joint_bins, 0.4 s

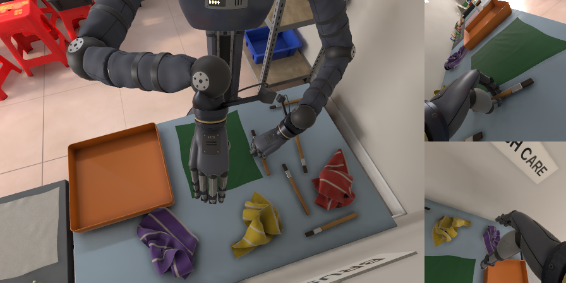R joints 82 18 -73 90 47 -90 66, 611 -14 323, 0 0 -100, 100 0 0, 96, tips 15 -12 123, 21 106 124, 4 106 125, -13 107 122, -28 104 102. L joints 8 33 -30 105 56 -64 -41, 412 134 15, 0 0 -100, -35 94 0, 8, tips 15 -34 124, 24 -56 126, 6 -58 125, -10 -41 57, -22 -41 52. Torso joints 765. Base. Camera 797 -7 847, -45 -4 -89, -3 100 -3

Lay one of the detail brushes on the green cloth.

128 128 128 128 128 128 128 255 128 128 128 128 128 128 128 128 128 128 128 128 128 128 128 130 130 129 134 129 123 133 0 128 128 128 128 128 128 128 128 128 128 128 128 128 128 128 128 128 128 128
